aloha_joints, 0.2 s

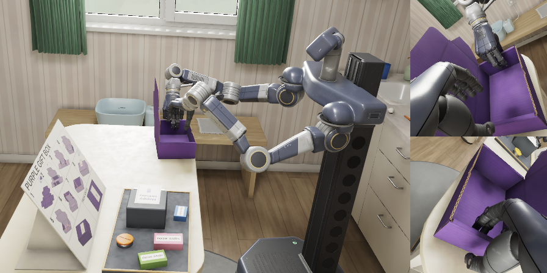R joints 40 78 -54 50 93 -100 -71, 557 -271 887, 0 1 -100, 14 99 1, 34, tips 15 22 124, 23 71 125, 6 71 125, -10 40 65, -21 39 59. L joints 4 78 -28 58 73 -90 -36, 563 -36 1009, 5 -23 -97, -21 95 -24, 50, tips 15 -14 124, 21 -79 126, 4 -79 125, -13 -80 122, -28 -82 109. Torso joints 434. Base. Camera 865 1623 1747, -21 -88 -43, -98 20 7
[0.064, 1.354, -0.496, 1.012, 1.277, -1.576, -0.636, 0.52, 0.015, -0.014, 0.124, 0.021, -0.079, 0.126, 0.004, -0.079, 0.125, -0.013, -0.080, 0.122, -0.028, -0.082, 0.109, 0.691, 1.353, -0.937, 0.876, 1.629, -1.738, -1.245, 0.35, 0.015, 0.022, 0.124, 0.023, 0.071, 0.125, 0.006, 0.071, 0.125, -0.010, 0.040, 0.065, -0.021, 0.039, 0.059, 0.434, 0.000, 0.000, 0.000]

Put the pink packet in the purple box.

[0.065, 1.353, -0.496, 1.014, 1.277, -1.576, -0.636, 0.52, 0.015, -0.015, 0.124, 0.021, -0.078, 0.125, 0.004, -0.079, 0.126, -0.013, -0.080, 0.121, -0.028, -0.082, 0.109, 0.694, 1.364, -0.929, 0.882, 1.632, -1.748, -1.231, 0.35, 0.015, 0.023, 0.124, 0.023, 0.070, 0.125, 0.006, 0.072, 0.125, -0.010, 0.040, 0.066, -0.021, 0.039, 0.058, 0.434, 0.000, 0.000, 0.000]
